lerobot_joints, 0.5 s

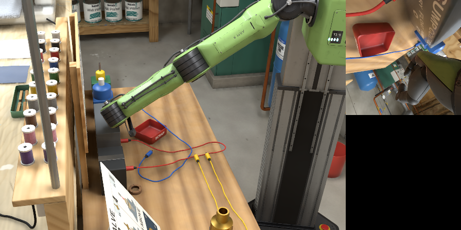R joints 22 53 12 -114 12, 65 -597 153, -75 66 7, -59 -62 -52, 12, tips 18 27 106, 17 66 107, 6 44 74, -10 40 66. Torso joints 767. Base. Camera 1408 -357 949, -84 -9 -53, -12 99 2
{"j1.pos": 22.1, "j2.pos": 53.2, "j3.pos": 12.5, "j4.pos": -113.9, "j5.pos": 11.9, "grip.pos": 13, "thumb_x.pos": 17.7, "thumb_y.pos": 27.4, "thumb_z.pos": 106.3, "index_x.pos": 17.4, "index_y.pos": 66.0, "index_z.pos": 107.4, "middle_x.pos": 6.2, "middle_y.pos": 43.6, "middle_z.pos": 74.1, "ring_x.pos": -10.1, "ring_y.pos": 40.3, "ring_z.pos": 66.1, "t1.pos": 767.1, "forward.pos": 0.0, "left.pos": 0.0, "turn_left.pos": 0.0}

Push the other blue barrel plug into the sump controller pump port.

{"j1.pos": 38.7, "j2.pos": 50.4, "j3.pos": 3.0, "j4.pos": -113.8, "j5.pos": 9.5, "grip.pos": 13, "thumb_x.pos": 17.6, "thumb_y.pos": 27.4, "thumb_z.pos": 106.3, "index_x.pos": 17.2, "index_y.pos": 65.8, "index_z.pos": 107.2, "middle_x.pos": 6.2, "middle_y.pos": 43.7, "middle_z.pos": 74.4, "ring_x.pos": -10.1, "ring_y.pos": 40.3, "ring_z.pos": 66.2, "t1.pos": 768.4, "forward.pos": 0.0, "left.pos": 0.0, "turn_left.pos": 0.0}
